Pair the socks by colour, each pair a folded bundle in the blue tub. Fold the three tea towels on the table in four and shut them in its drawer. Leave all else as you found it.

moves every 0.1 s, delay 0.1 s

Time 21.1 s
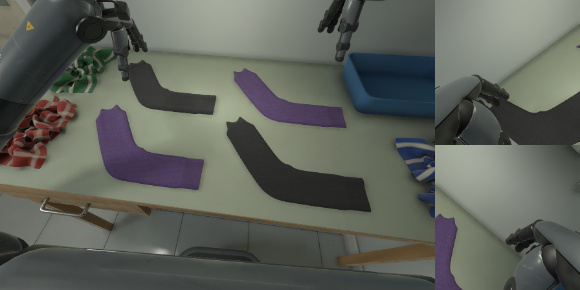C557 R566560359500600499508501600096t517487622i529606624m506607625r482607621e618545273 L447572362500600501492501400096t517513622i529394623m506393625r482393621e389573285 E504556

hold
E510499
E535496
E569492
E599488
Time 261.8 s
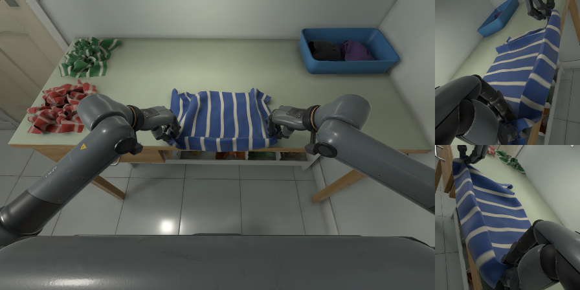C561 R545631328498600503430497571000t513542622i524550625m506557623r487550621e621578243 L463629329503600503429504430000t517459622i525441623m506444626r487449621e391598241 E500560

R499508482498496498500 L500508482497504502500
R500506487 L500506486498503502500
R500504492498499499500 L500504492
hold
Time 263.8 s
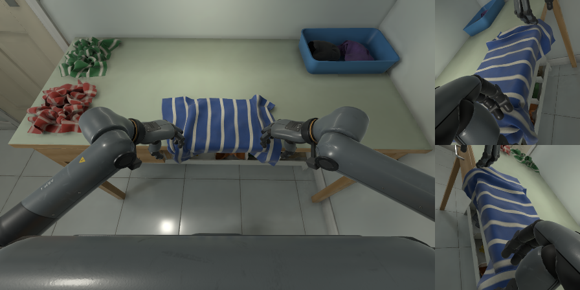C561 R545634322500600500427500568047t517515624i526579625m506578625r485579621e622577240 L463632323500600500426500433048t517486624i526421625m506421624r485421621e389597238 E500560

Rt500501500
hold
hold
hold
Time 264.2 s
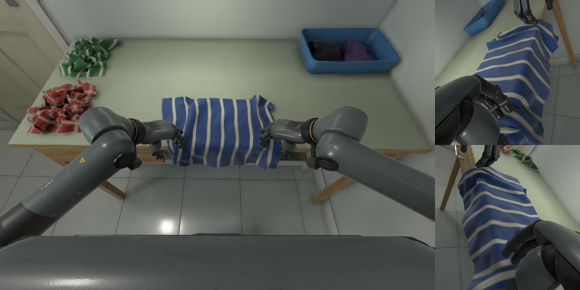C561 R545634322500600500427500568047t517515624i526579625m506579625r485579621e622577240 L463632323500600500426500433047t517485623i526421625m506421624r485421621e389597238 E500560

hold
hold
hold
hold
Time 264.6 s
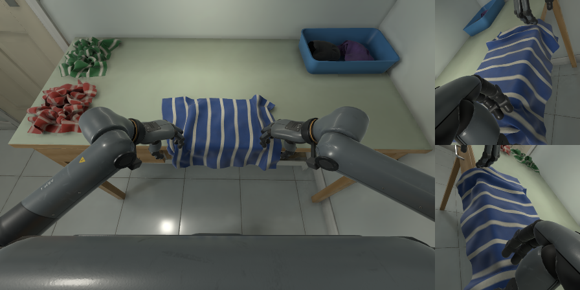C561 R545634322500600500427500568047t517515624i526579625m506579625r485579621e622577240 L463632323500600500426500433047t517485623i526421625m506421624r485421621e389597238 E500560

hold
hold
R500496497 L500496498
R501492495 L499492495
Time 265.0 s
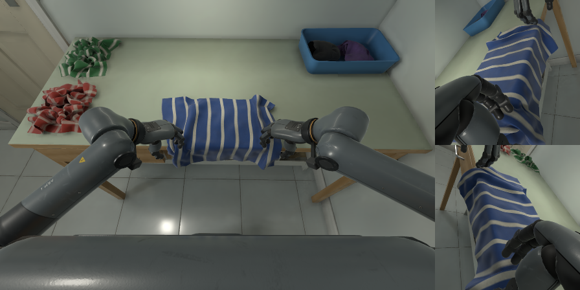C561 R545633321500600500427500568047t517515624i526579625m506579625r485579621e622576240 L463632322500600500426500433047t517485623i526421625m506421624r485421621e389597238 E500560

R502490495 L498490494
R502489496501500500500e502496495 L498489495e502502496
R499488497501499500500e490524486 L500487498501501500500e529528489
R501487498e472555476 L499486498e561551482
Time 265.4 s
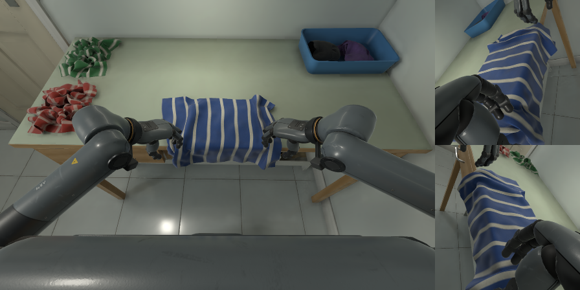C561 R545629320500600500427500568047t517515624i526579625m506579625r485579621e622578236 L462628321500600500426500433047t517485623i526422625m506421624r485421621e393601235 E500560

R504488499501500500500e452573475 L497488498e573550485
R505490499e434576480 L496491498e571537493
R505492499e426565489 L495492500e565525499
R504492500499500499500e430547498 L495492500e558517504
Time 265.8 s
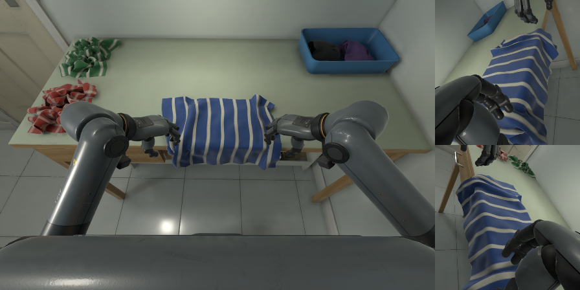C560 R547624320499600502427498568047t517515624i526579624m506579625r485579621e596608227 L460623320501600501426501433047t517485623i526422625m506421624r485421621e423618230 E500560

R505492500e438533505 L495492500e553511507
R509488503501501501500e450522510 L492488503501499500500e550507512
R513485507502502502500e466513514 L487485507502498498500e540503517
R516483513502502502500e485506519 L482485512502497497500e510501519
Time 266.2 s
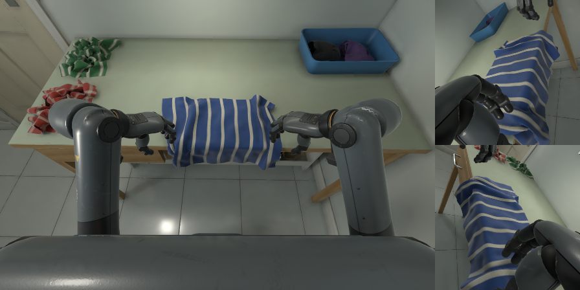C561 R550620320498600502428497569047t517515624i526579624m506579625r485579621e574618231 L457619320502600502427503432047t517485623i526422625m506421624r485421621e444621235 E500560

R519484519502503502500e499502523 L477486518503497498500e478500519
R522485526503503503500e505499527 L472487525503497498500e459497520
R525485531503502503500e508497531 L470488530503497497500e451493520
R528487536503502502500e510494534 L467489535503497497500e458490523
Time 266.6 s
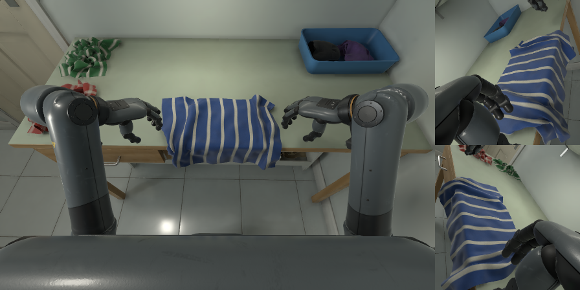C561 R559613329494600506431491572047t517515624i526579624m506579625r485579621e576618242 L447612330506600506430508429047t517485623i526422625m506421624r485421621e430620244 E500560

R529489538503503502500 L466490536503498497500e474490528
R523492530503502502500 L474493529502498498500
R515495519502502501500 L483496519502498499500
R507498508 L492498508
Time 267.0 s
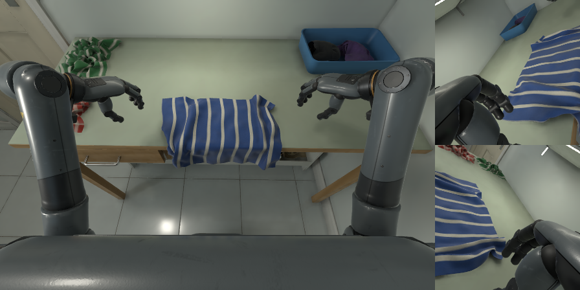C561 R570609344491599510433486573047t517515624i526579624m506579625r485579621e579615253 L434609344509599510433514427047t517485623i526422625m506421624r485421621e422616253 E500560

R502498502 L497500502501500500500
L500500500
R500500500500500500500
hold
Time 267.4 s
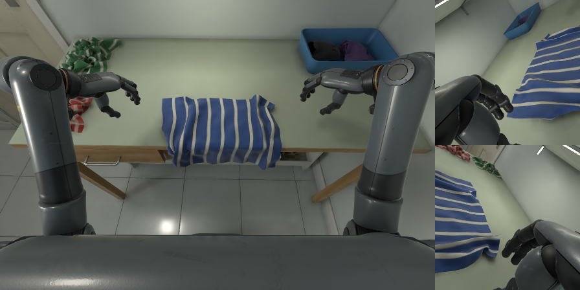C561 R571608345491599511434486574047t517515624i526579624m506579625r485579621e580615254 L433608345510599510432514428047t517485623i526422625m506421624r485421621e422616254 E500560

hold
R498500501500502500500t499505500i500495500m500495500r500495500 L501500502500499500500t500495500i500505500m500505500r500505500
R496500504500505500500 L502501505499497500500
R493501509499509500500t500505500m500495500 L505501511499495501500i500505500r500505500
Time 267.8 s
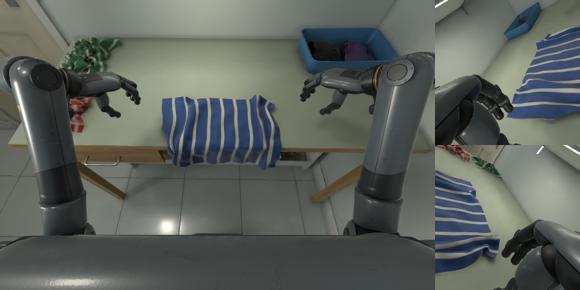C561 R571609345491599511435486575042t517517624i526576625m506576625r485577621e579615254 L433609345509599510433514427043t517483623i526424625m506424624r485424621e422616255 E500560

R491501513498513500500t501500500i500500501m500499500r500496500 L507501515499493501500t500496500i500504500m500504500r500504500
R490501514498515500500t501507499i500496500m500498500 L508502517498492501500t500498500i500501500m500501500
R490502513498515499500t500501500i500498500m500498500r500499500 L508503517498491501500t501489498i500506499m500503499
R490503513498515499500t500506499i500495499m500497499r500499500 L508504516498491501500t500501500i500501500m500499500
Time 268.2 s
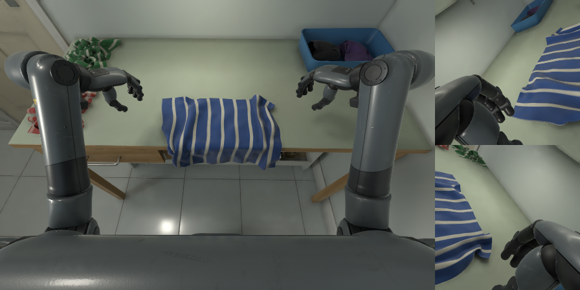C561 R566609351494599509454489588032t517523623i526572625m506572625r485572621e576616256 L437610353507599508443511418032t517477623i526429624m506428624r485428621e423615259 E500560

R490503513498516500500t501513497i499492498m500495499 L508505515499492501500t500492499i500505499m500503500
R490504513498516500500t500499500i500499500m500499500 L508505515499492501500t499503501i500498501m500501501
R490504513499515499500i500502501m500501501 L507505515498492501500
R490505512498515499500 L507506514498492501500
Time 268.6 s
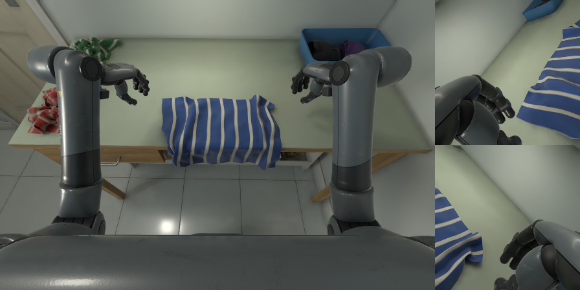C561 R562611357496600507476492597027t517526623i526569624m506570624r485571621e571616259 L440612359505600506454507412029t517475623i526430625m506429625r485429621e426615263 E500560

R490506512498515499500e494499507 L507507514499491501500t500502500i500499500
R490506512498515499500e501498507 L507508513499491501500
R490506512499515500500e499498508 L508508513499492501500
R491507511498515500500e493498509 L508508513498492502500
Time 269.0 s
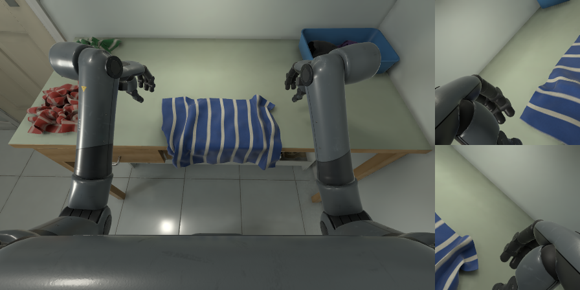C561 R559613361498600504496496600032t517522623i526571625m506571625r485571621e570615263 L443615365503600504464505407032t516477623i526429625m506429625r485429621e429614266 E500560

R490507511498515500500e496497510 L507508513498492502500
R490507511498515499500e501495511 L507509513499492501500e502498506
R491508512498515499500e497496512 L507510512499491501500e495497505
R491508511499515500500e491496512 L506510511499491501500e498497506
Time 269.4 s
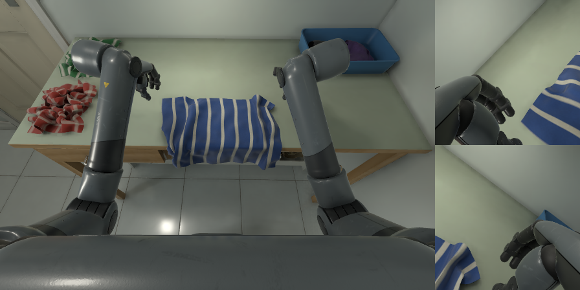C561 R555617366500600502519499598032t517522623i526571625m506571625r485571621e568613268 L446619370501600501476502403032t516477623i526429625m506429625r485429621e429613269 E500560

R490509511499515500500e494496511 L506511511499492501500
R490512510499515500500e498495511 L507513510499492500500
R492515510500515500500e496496510 L507514510500491500500
R492517510500515500500e496496509 L507517509500491500500e501500501
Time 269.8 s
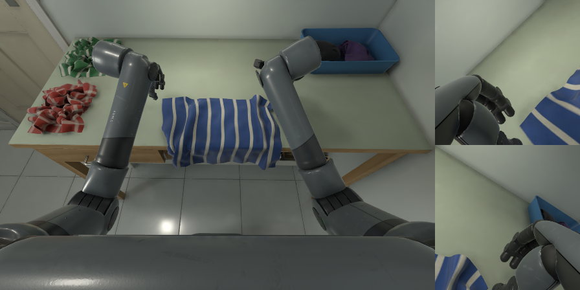C561 R551621371500600500541500591032t517522623i526571625m506571625r485571621e566612273 L449624375500600500489500401032t516477623i526429625m506429625r485429621e432613271 E500560

R491518509500515500500e498495510 L506517508501492500500e494498501
R493513507500511500500e498496507 L504514506501494500500e496499500
R496508504500507500500 L503509504500497500500
R499504501 L501503502500498500500
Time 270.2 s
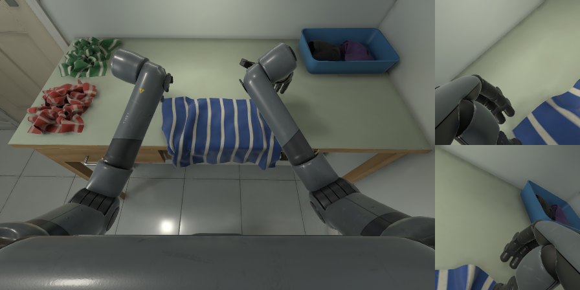C561 R548628375500600500557500582032t517522623i526571625m506571625r485571621e565610276 L451631378500600500499500400032t516477623i526429625m506429625r485429621e431612272 E500560

hold
L500500499
hold
hold
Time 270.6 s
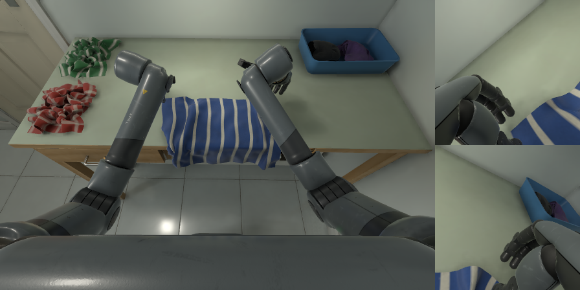C561 R547629375500600500559500581032t517522623i526571625m506571625r485571621e564610276 L451631378500600500500500400032t516477623i526429625m506429625r485429621e431612272 E500560

hold
R500502499 L501502499
R500506498 L501504498
R501511497 L501508496
R501516495 L501510495
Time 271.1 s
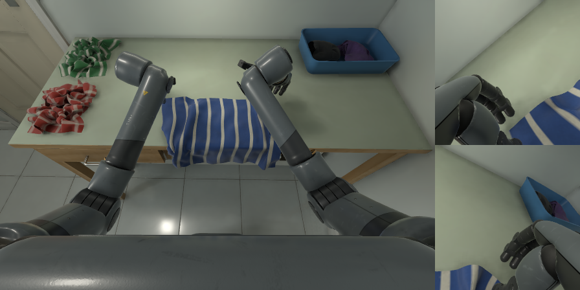C561 R547631374500600500559500581032t517522623i526571625m506571625r485571621e565611275 L451633378500600500500500400032t516477623i526429625m506429625r485429621e431613271 E500560

R501518494 L502511495
R501518495 L502511495
R501513497 L501509496
R501509497 L500506498
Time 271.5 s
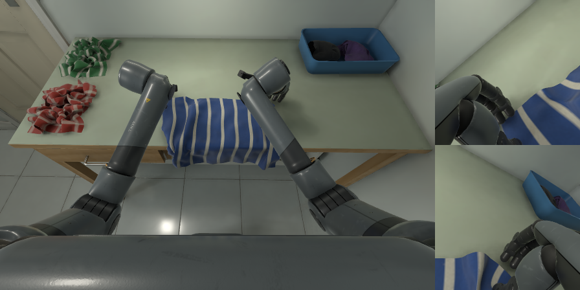C561 R548638372500600500558500581032t517522623i526571625m506571625r485571621e565613271 L452637376500600500500500400032t516477623i526429625m506429625r485429621e432614268 E500560

hold
hold
Rt499499501
hold
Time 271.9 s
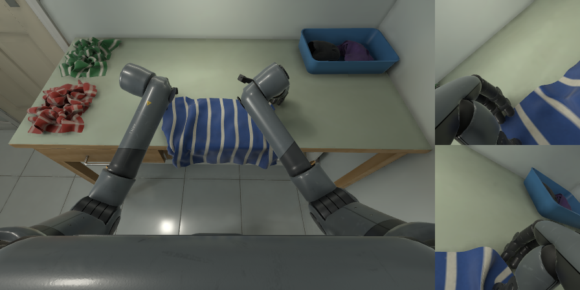C560 R548639372500600500558500581031t518523623i526571625m506571625r485571621e565613271 L452638376500600501500501400032t517477623i526429625m506429625r485429621e432614268 E500560

hold
hold
hold
Rt499501500i500498500m500498500 Li500502500m500501500r500502500
